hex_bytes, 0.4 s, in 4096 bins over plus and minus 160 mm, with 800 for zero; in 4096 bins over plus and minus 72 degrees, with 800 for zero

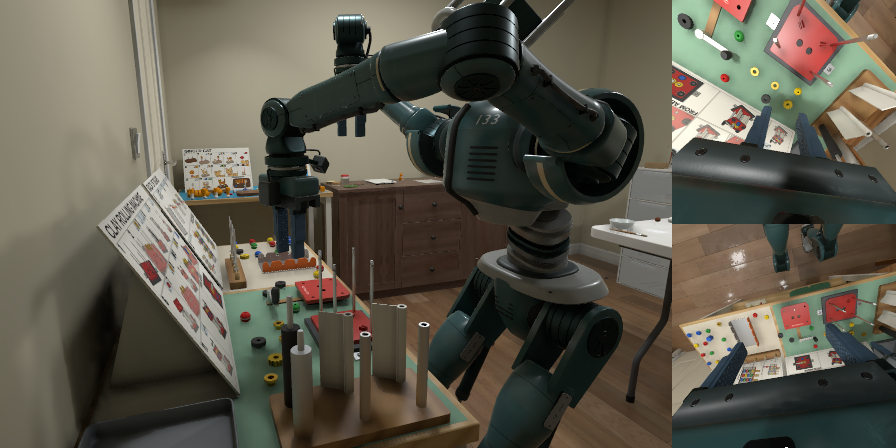R 32 3 963, 0 100 0, 30 0 -95, 110. L -79 190 678, 0 100 0, 64 0 -77, 36. Base. Camera 372, 0 22 98, 100 1 0

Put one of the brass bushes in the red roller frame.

8008008008008008000007C1732CAB8008026A1B45800800800
